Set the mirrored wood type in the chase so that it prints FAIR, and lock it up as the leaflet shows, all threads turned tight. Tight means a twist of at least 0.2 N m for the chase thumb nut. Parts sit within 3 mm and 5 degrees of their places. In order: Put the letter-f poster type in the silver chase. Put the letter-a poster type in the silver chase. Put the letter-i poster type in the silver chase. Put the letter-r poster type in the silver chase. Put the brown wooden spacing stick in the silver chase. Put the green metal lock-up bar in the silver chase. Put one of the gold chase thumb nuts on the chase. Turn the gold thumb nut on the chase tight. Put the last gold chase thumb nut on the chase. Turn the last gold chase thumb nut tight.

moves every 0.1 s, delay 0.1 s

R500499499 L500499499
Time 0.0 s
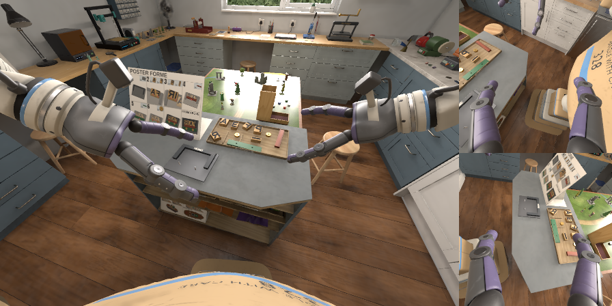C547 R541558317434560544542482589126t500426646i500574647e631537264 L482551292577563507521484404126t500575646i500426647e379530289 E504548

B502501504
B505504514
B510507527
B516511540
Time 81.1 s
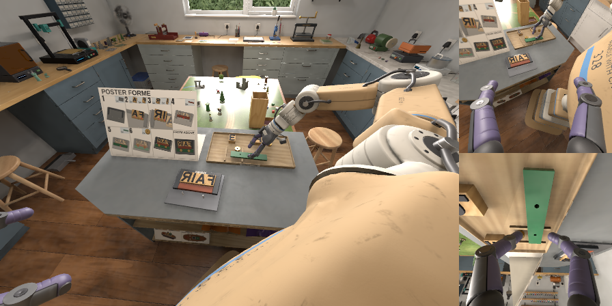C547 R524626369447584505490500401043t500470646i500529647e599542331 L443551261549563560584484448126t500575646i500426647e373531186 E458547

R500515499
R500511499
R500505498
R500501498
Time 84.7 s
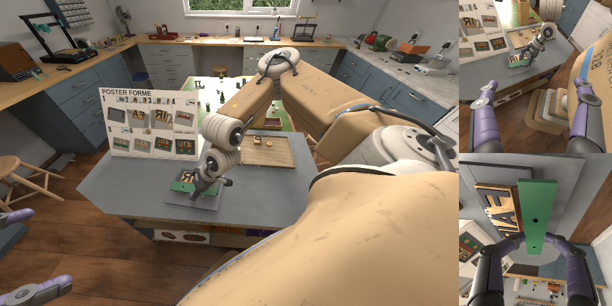C547 R468623320454587516484510402028t500476646i500521646e531537347 L443551261549563560584484448126t500575646i500426647e374531186 E458547

hold
hold
R501499500
hold
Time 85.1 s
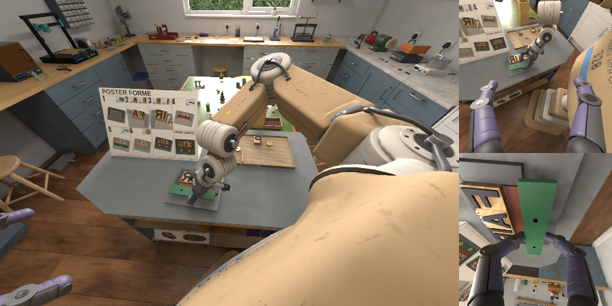C547 R467626319454587517483510402028t500476646i500521646e528539346 L443551261549563560584484448126t500575646i500426647e374531186 E458547

hold
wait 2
R502498500
hold
R502498500
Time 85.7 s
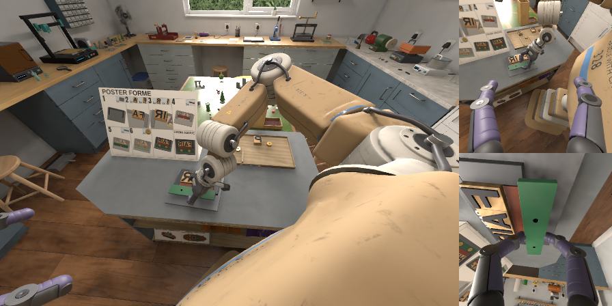C547 R467626319454587517483510402028t500476646i500521646e528539346 L443551261549563560584484448126t500575646i500426647e374531186 E458547

hold
hold
hold
R501500499
R501502498501500499500
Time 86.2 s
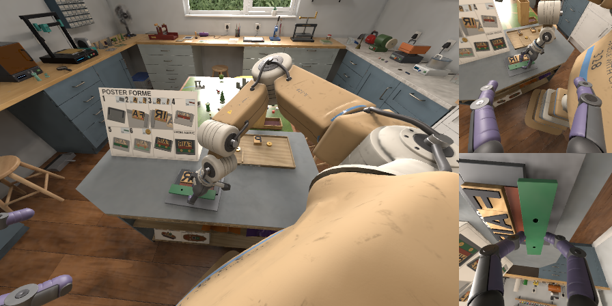C547 R467626319454587517483510402028t500476646i500521646e529539346 L443551261549563560584484448126t500575646i500426647e374531186 E458547

R500503497502500498500
R500503498
R501502499
R502502500
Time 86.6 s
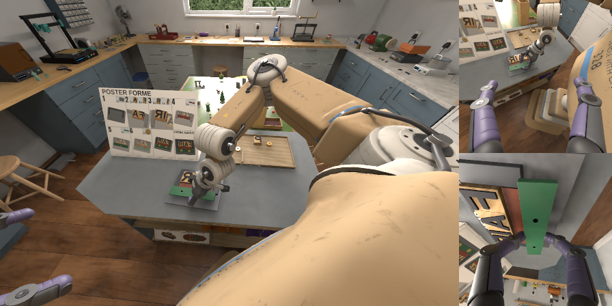C547 R467627319456588519483512402028t500476646i500521646e526539345 L443551261549563560584484448126t500575646i500426647e374531186 E458547

R502502500
R501502499
R501502499
R501502499
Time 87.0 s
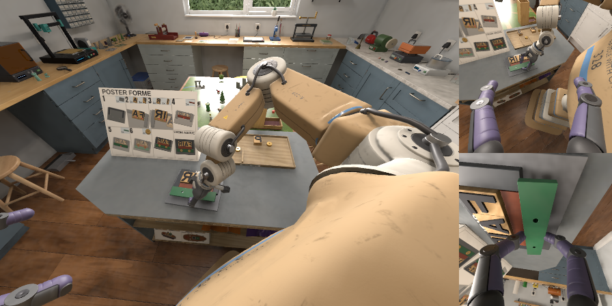C547 R467629319456588519483512402028t500476646i500521646e526541345 L443551261549563560584484448126t500575646i500426647e374531185 E458547

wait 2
Rt500510497i500485495
R501498499t500503499i500495499
Rt500499500i500501500
R501495499t500497500i500503500
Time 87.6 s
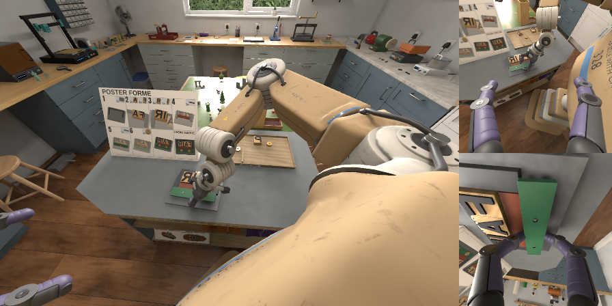C547 R467630319456588519483512402030t500475646i500522647e526541345 L443551261549563560584484448126t500575646i500426647e374531186 E458547

R501485499t500495500i500506500
R502473501t500495500i500507500e500475500
R507464509498501497500t500498500
R513462518497503493500
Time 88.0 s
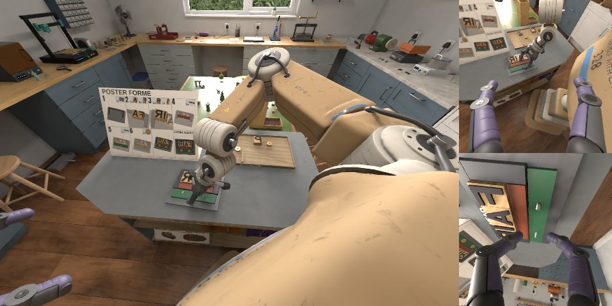C547 R468622319456588518483512402042t500470646i500528647e526536345 L443551261549563560584484448126t500575646i500426647e374531186 E458547

R521470531497504491500
R528484541496504491500
R532493546495505491500
R533498547496505491500
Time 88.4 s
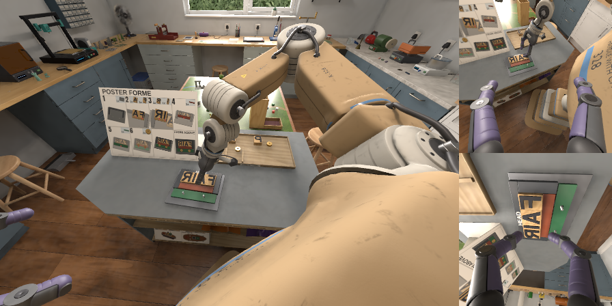C547 R478612334468593515479509403043t500470646i500530647e540525348 L443551261549563560584484448126t500575646i500426647e374531186 E458547

R532501546496504491500e528499501
R531502546496504491500
R532502547496505491500
R532503545496505491500
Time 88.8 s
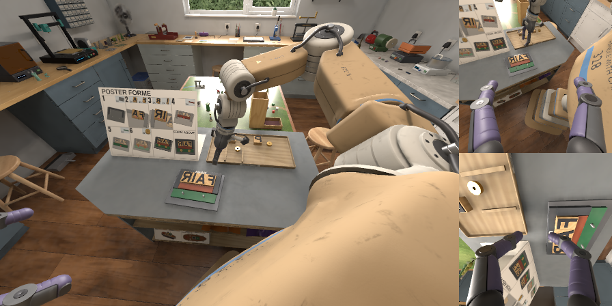C547 R491613354481598510474505404043t500470646i500530647e554525348 L443551261549563560584484448126t500575646i500426647e373531185 E458547

R531505545496504491500
R531507545496504492500
R527509538496504493500
R522511531497504493500
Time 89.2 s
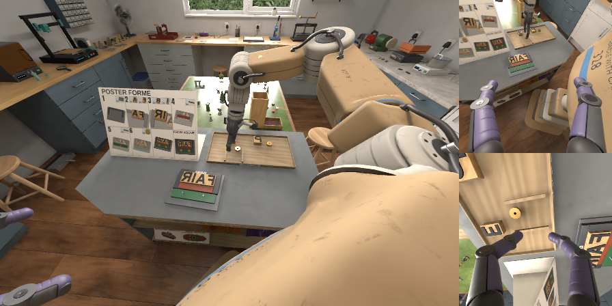C547 R505616372493600503468501405043t500470646i500530647e556527349 L443551261549563560584484448126t500575646i500426647e373531185 E458547

R514513521499503494500
R509514513499502496500
R504509505
hold
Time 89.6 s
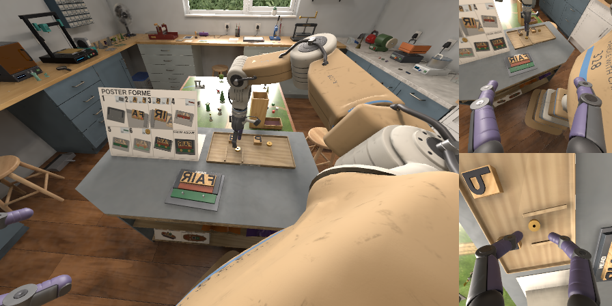C547 R511622381500600499465499406043t500470646i500530647e550530349 L443551261549563560584484448126t500575646i500426647e374531185 E458547

hold
hold
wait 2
R500498498
R499498498
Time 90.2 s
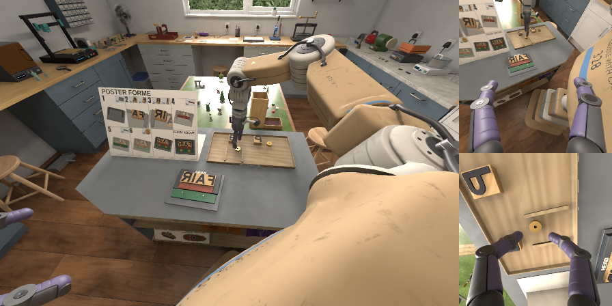C547 R511622381500600500465500406043t500470646i500530647e550531349 L443551261549563560584484448126t500575646i500426647e373531185 E458547

hold
R500499498
hold
hold
R502506499t500502500i500496499e496500500
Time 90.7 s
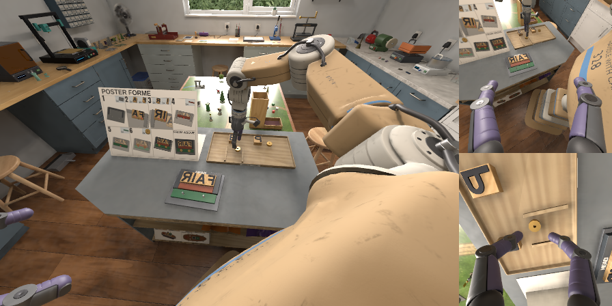C547 R510622381500600500465500406043t500470646i500530647e550531349 L443551261549563560584484448126t500575646i500426647e373531185 E458547

R503513499t500507498i500488497e494504500
R502516498t500503499i500495499e496510501
R502516499501501500500t500499501i500502501
R502514499
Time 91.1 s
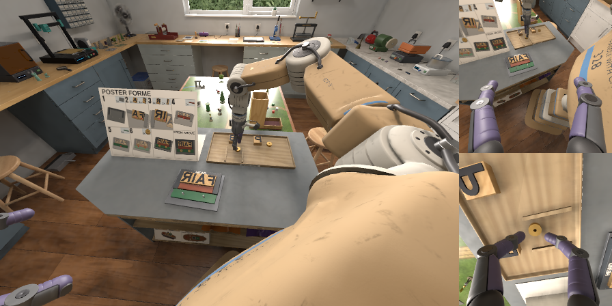C547 R511627381500600500465500406031t500475645i500522645e549533349 L443551261549563560584484448126t500575646i500426647e373531185 E458547

R501510499t500498501
R500506498500500500500
hold
hold
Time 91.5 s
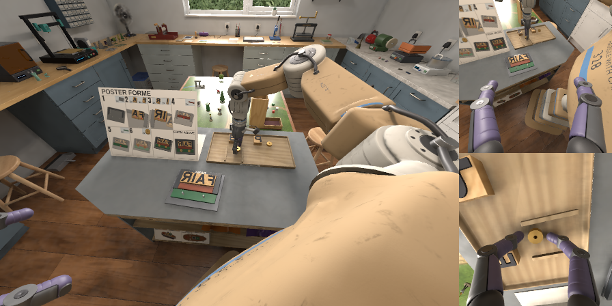C547 R511632381500600500464500407039t500472646i500527647e548536350 L443551261549563560584484448126t500575646i500426647e373531185 E458547

hold
Rt500505500i500495500
hold
Rt500505500i500495500
Rt500505500i500495500
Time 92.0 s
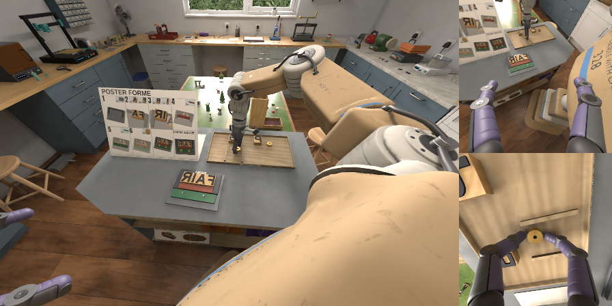C547 R511632381500600500464500407031t500476646i500523647e548536350 L443551261549563560584484448126t500575646i500426647e373531185 E458547

Rt500505500i500495500
Rt500505500i500495500
Rt500501500i500498500
Rt500504498i500494498
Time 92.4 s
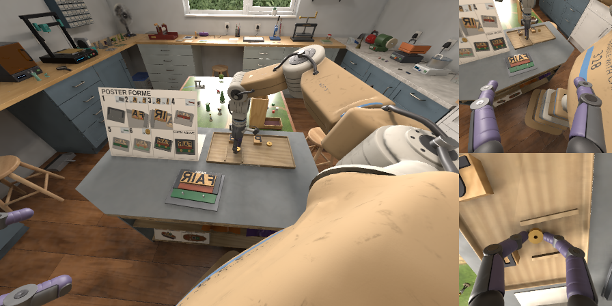C547 R511632381500600500464500407023t500481647i500520647e548536350 L443551261549563560584484448126t500575646i500426647e373531185 E458547

Rt500508497i500489496
Rt500510496i500485494
R501492499
R501481499t500510497i500485495
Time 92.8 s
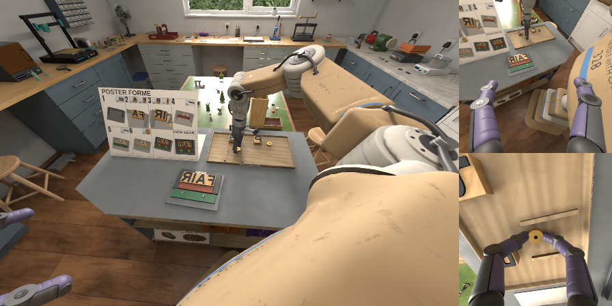C547 R511632381500600500464500407020t500482646i500519646e548536350 L443551261549563560584484448126t500575646i500426647e373531185 E458547

R497470495500497500500
R492463489500491500500
R484465480500487499500
R474474469500484499500
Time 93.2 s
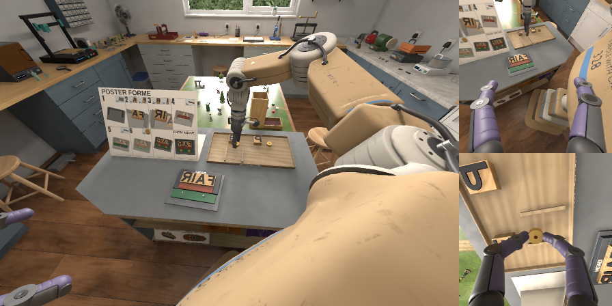C547 R509620378500600501472500404020t500482646i500518646e550530349 L443551261549563560584484448126t500575646i500426647e373531185 E458547

R467484462500483500500
R466492459499483500500e475492496
R465497459499483500500e471494495
R466499459499483500500e469497494
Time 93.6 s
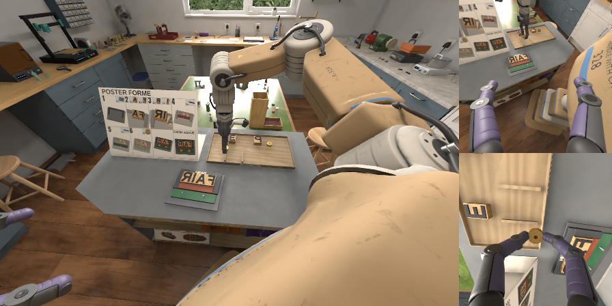C547 R495615363500600501496501400020t500482646i500518646e544525348 L443551261549563560584484448126t500575646i500426647e373531185 E458547

R466500459499483500500e467498492
R465500459500483500500
R465501459500483500500
R466502460499484500500
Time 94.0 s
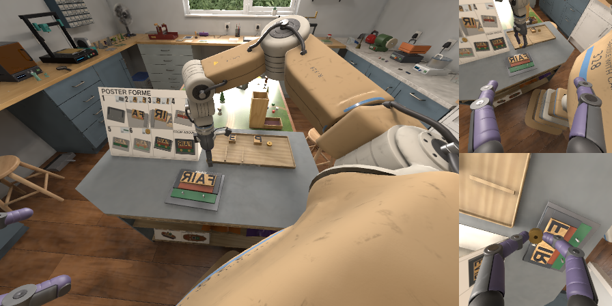C547 R480615346501600501521501402020t500482646i500518646e530523345 L443551261549563560584484448126t500575646i500426647e374531185 E458547

R466503460499484500500
R467504461500484501500
R470507464500484501500
R476510470500486501500
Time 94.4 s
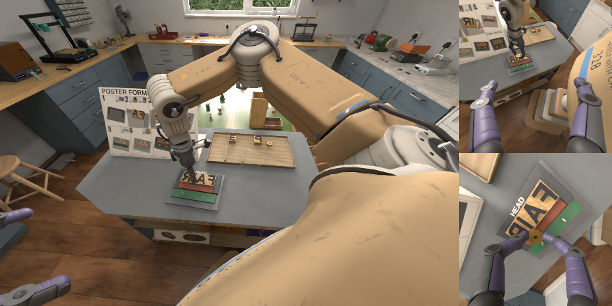C547 R465617329501600501544500410020t500482646i500518646e515524338 L443551261549563560584484448126t500575646i500426647e374531186 E458547

R482512478500489501500
R489513486500492500500
R495511493500483500500
R499505497499464501500e495494494
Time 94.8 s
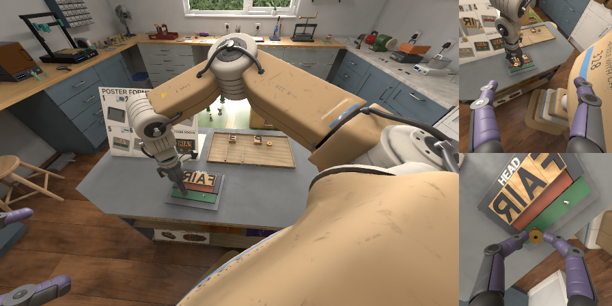C547 R457623321501600501559500419020t500482646i500518646e505528332 L443551261549563560584484448126t500575646i500426647e374531186 E458547

R501499500499449501500e498487495
R502498500500444500500
R502498500500444500500
R502498500500444500500
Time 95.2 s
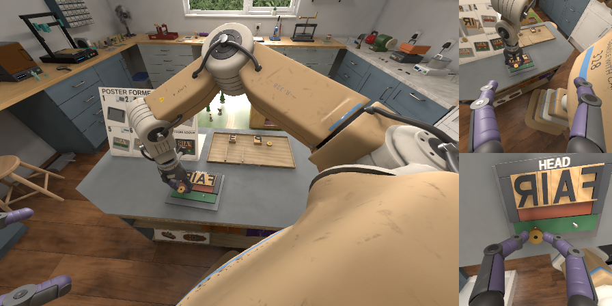C547 R457624321501600500598499478020t500482646i500518646e503524329 L443551261549563560584484448126t500575646i500426647e374531186 E458547

R502498500500443500500e498496497
R502499500500444500500
R502499500499444500500e500500500
R502499500499444500500e500503501
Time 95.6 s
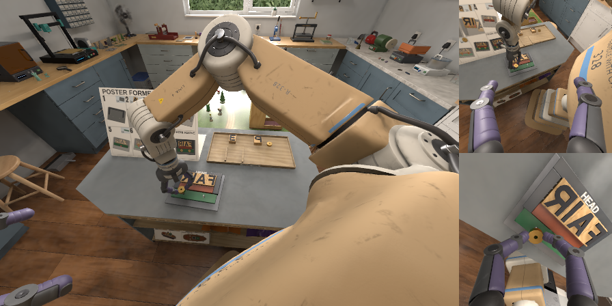C547 R457624321501600501582499558020t500482646i500518646e502522327 L443551261549563560584484448126t500575646i500426647e374531186 E458547

R501498500500444500500e500503501
R501498500500444500500
R502499499500456500500
R502499500500479500500
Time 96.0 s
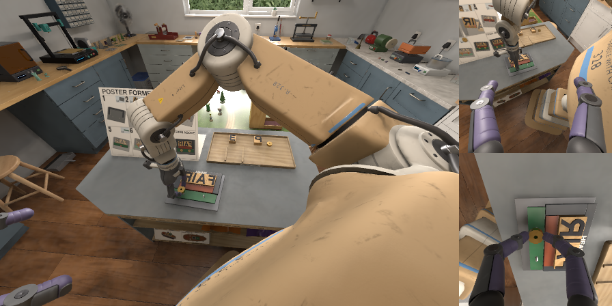C547 R457624321501600501514499599020t500482646i500518646e502521327 L443551261549563560584484448126t500575646i500426647e374531186 E458547

hold
hold
hold
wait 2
R503499500
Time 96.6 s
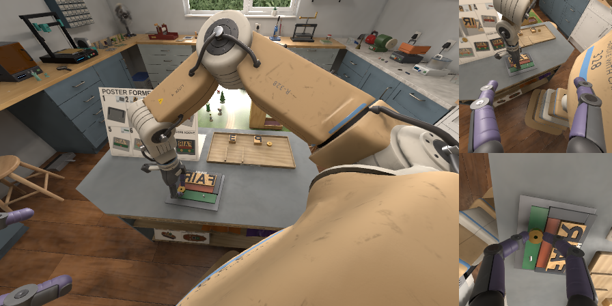C547 R457624321501600501504499600020t500482646i500518646e502520327 L443551261549563560584484448126t500575646i500426647e374531186 E458547

hold
hold
hold
R501499500
R500502500499499501500
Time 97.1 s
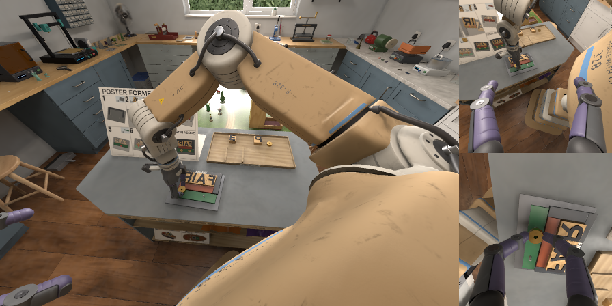C547 R457624321501600500504499600020t500482646i500518646e502520327 L443551261549563560584484448126t500575646i500426647e374531186 E458547

R500504501
R501503501500500501500
R501502500
R501502499
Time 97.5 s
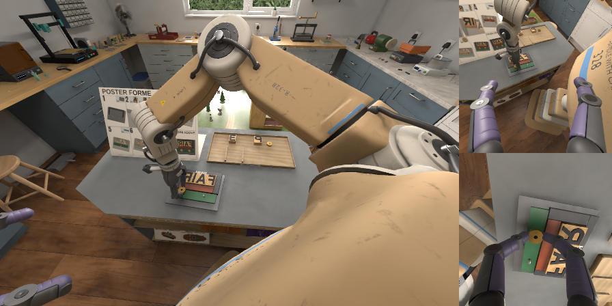C547 R457626321500600500504500600020t500482646i500518646e502522327 L443551261549563560584484448126t500575646i500426647e374531186 E458547

R501503500
R502503500
R502503500
R502503500
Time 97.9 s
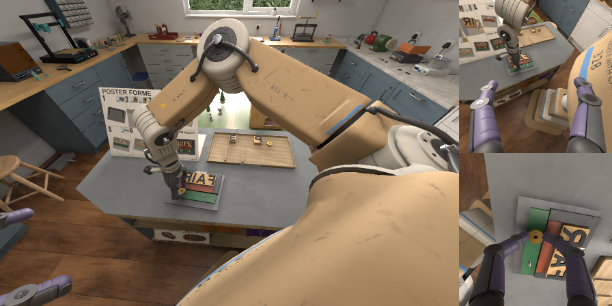C547 R457627321500600500503500600020t500482646i500518646e501523327 L443551261549563560584484448126t500575646i500426647e374531186 E458547

R501502499
hold
hold
R501498500500522500500
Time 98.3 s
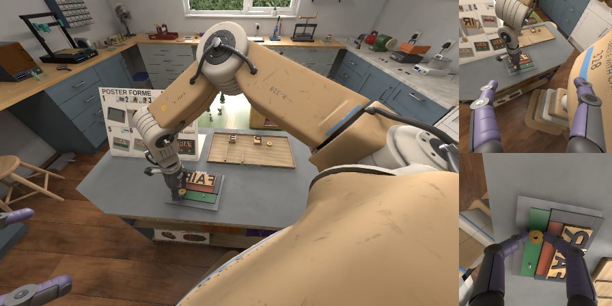C547 R457629321500600500504500600020t500482646i500519646e501524327 L443551261549563560584484448126t500575646i500426647e374531186 E458547

R501499500500544500500
R501499500500554500500
R501498500500554500500
R501499500500553500500
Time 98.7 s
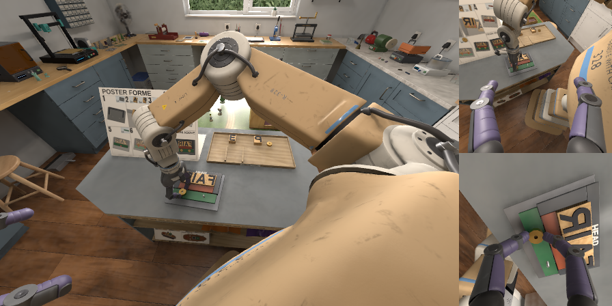C547 R457629321500600500560500580020t500482646i500519647e502527329 L443551261549563560584484448126t500575646i500426647e374531186 E458547

R501499500500554500500
R501498500500554500500
R502498499500555500500
R502499500500554500500
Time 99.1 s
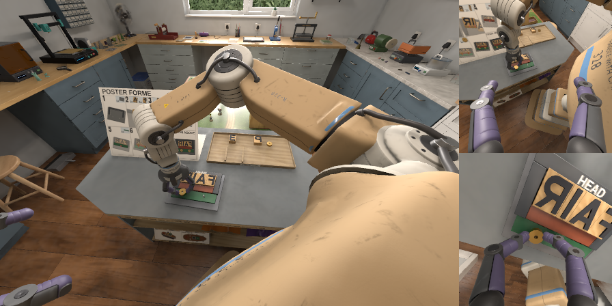C547 R457629321500600500599500514020t500482646i500519647e503532332 L443551261549563560584484448126t500575646i500426647e374531186 E458547

R502499500500555500500
R501498499500553500500e499504500
R501498499500553500500
R501498499500553500500e498500499
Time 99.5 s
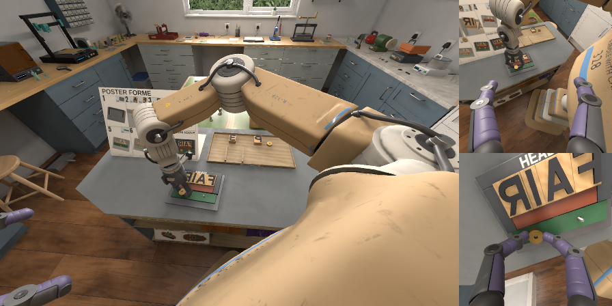C547 R457628321500600500579500439020t500482646i500519647e505536333 L443551261549563560584484448126t500575646i500426647e374531185 E458547

R501499499500555500500e497499499
R501499499500553500500e498499498
R501498499499554500500e499500500
R501498499499554500500e499501500
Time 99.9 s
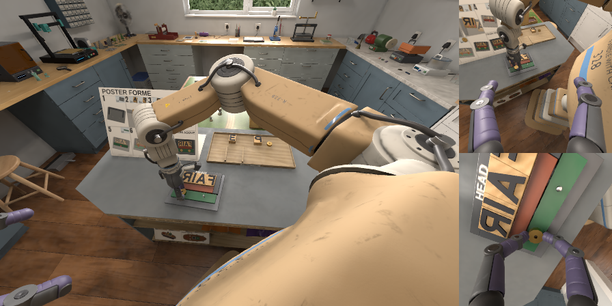C547 R457628321500600500512500401020t500482646i500518647e504536333 L443551261549563560584484448126t500575646i500426647e374531186 E458547

R501499499500554500500e499501498
R501499499500554500500e498499499
R501498499500553500500e498499499
R501498499500554500500e499502499
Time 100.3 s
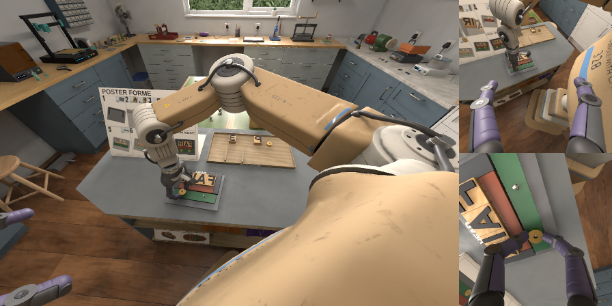C547 R457629321500600500438500422020t500482646i500518647e504536333 L443551261549563560584484448126t500575646i500426647e374531186 E458547

R501499500500554501500e500501501
R501498500499553501500e501499501
R501498499499553500500e499501500
R501499499500554500500e498502500
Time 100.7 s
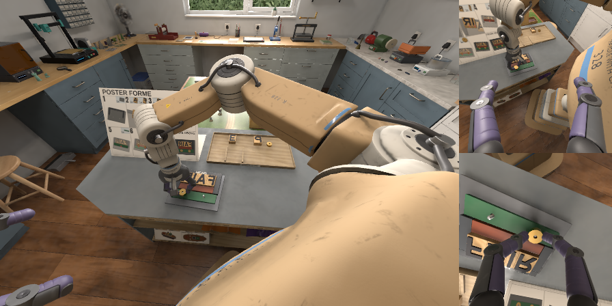C547 R457629321500600500401500489020t500481646i500518647e504536333 L443551261549563560584484448126t500575646i500426647e374531185 E458547

R501498500500554500500e499503501
R501498500500555500500
R501498499500550500500e500508500
R501498500500533500500
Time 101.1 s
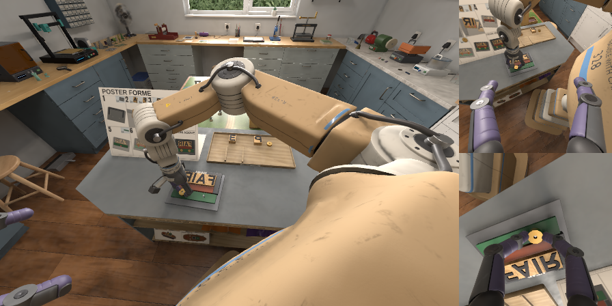C547 R457629321500600500422500563020t500481646i500518647e505538333 L443551261549563560584484448126t500575646i500426647e374531186 E458547

hold
hold
hold
R501497500500498501500t500505498i500493498
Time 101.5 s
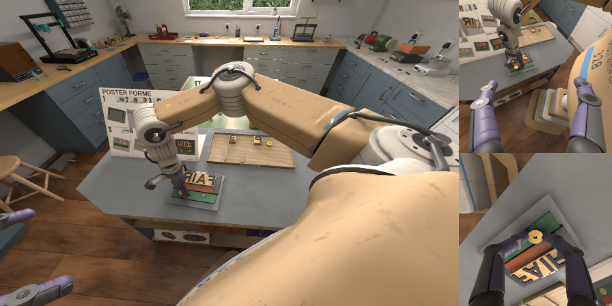C547 R457629321500600500436500577020t500481646i500518647e505539333 L443551261549563560584484448126t500575646i500426647e374531185 E458547

R502496500500493501500t500501500i500499500
R502497500500476500500t500498500i500502500
R502498500501458500500t500496500i500504500
R502498499500449500500t500493499i500507499e496487496
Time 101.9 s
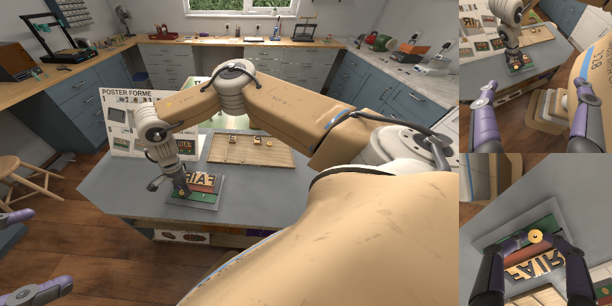C547 R457629321500600500419500559025t500479647i500520647e505538333 L443551261549563560584484448126t500575646i500426647e374531185 E458547

R502498500500446500500i500507499
R502499500500447500500t500498500i500503500
R502499500500447500500
R501499500500447501500t500501500
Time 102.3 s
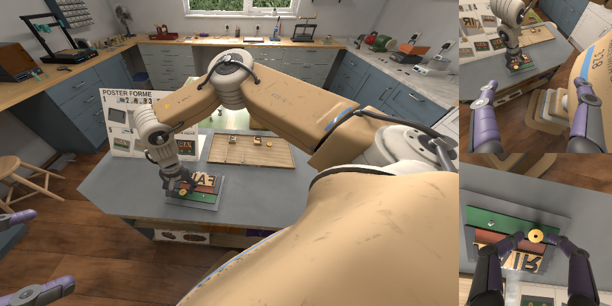C547 R457629321500600500401500485036t500473646i500526647e504534332 L443552261549563560584484448126t500575646i500426647e374531185 E458547

R501499499500447501500e497489495
R502499499500447500500
R502498500500447500500
R501498500500447500500
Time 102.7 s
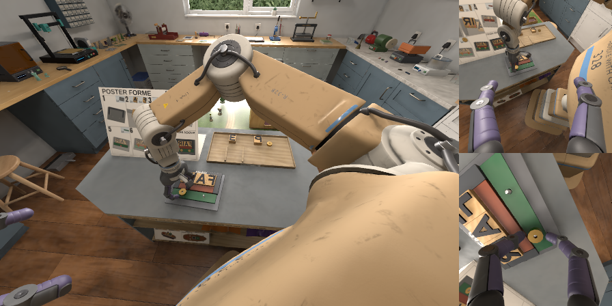C547 R457628321500600500440500420035t500474646i500525647e503528330 L443551261549563560584484448126t500575646i500426647e374531186 E458547

R502498500500446500500
R502499500500446500500e499500499
R501499500500447501500
R502499500501447501500e499504500
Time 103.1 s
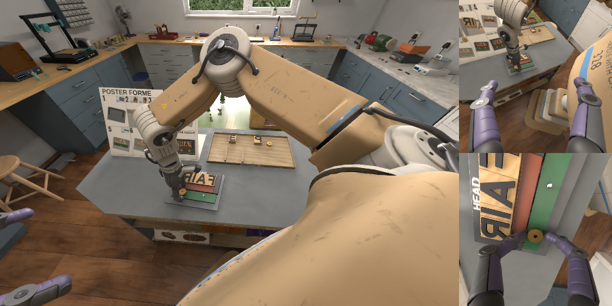C547 R457628321500600499515499401035t500474646i500525647e502525329 L443551261549563560584484448126t500575646i500426647e374531186 E458547

R502498500501447500500e499503500
R502499500500447500500
R501499500500447500500e499500499
R501498499500447500500
